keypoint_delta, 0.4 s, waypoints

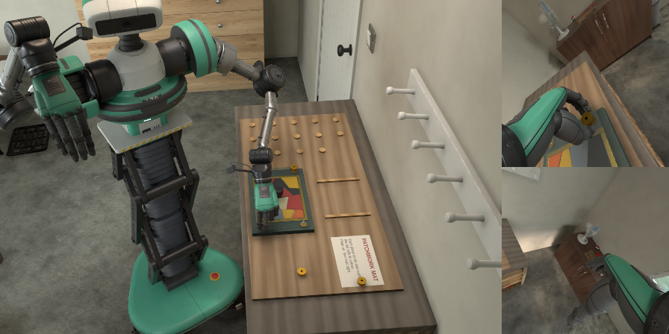R -374 629 822, 0 100 0, 54 0 -84, 96, tips 15 -12 123, 21 106 124, 4 106 125, -13 107 122, -28 104 102. L -9 1257 1153, -1 100 -1, -11 1 99, 28, tips 15 -25 125, 24 -68 126, 7 -68 126, -10 -40 65, -21 -39 59. Base. Camera 1319, -2 66 75, 100 4 0

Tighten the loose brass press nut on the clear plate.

R500500500 L497499498476500475540498526t500500500i500500500m500501499r500500500l501500500 B500500500
